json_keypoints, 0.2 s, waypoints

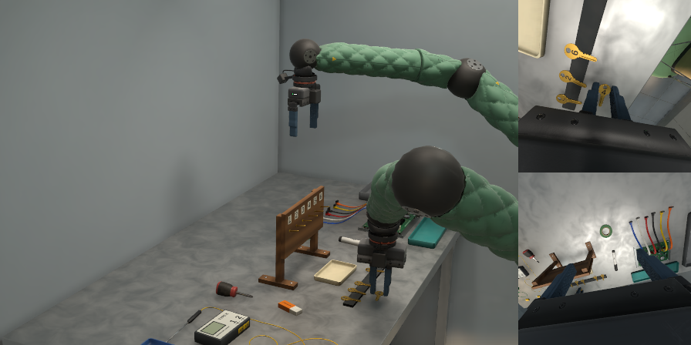R 884 1 333, 0 0 -100, 0 -100 0, 110. L 533 253 25, 0 0 -100, -98 -21 0, 21. Camera -25 1736 803, 50 -82 -30, -85 -52 0
{"right": {"points": [884.6, 1.6, 453.0, 884.4, 66.3, 332.9, 884.3, -63.7, 333.2]}, "left": {"points": [532.9, 253.5, 144.7, 512.8, 249.1, 24.7, 552.8, 257.7, 24.7]}}

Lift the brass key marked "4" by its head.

{"right": {"points": [884.6, 1.2, 453.5, 884.6, 66.0, 333.4, 884.4, -64.0, 333.5]}, "left": {"points": [533.2, 253.5, 180.7, 515.3, 249.5, 60.7, 550.4, 257.1, 60.6]}}
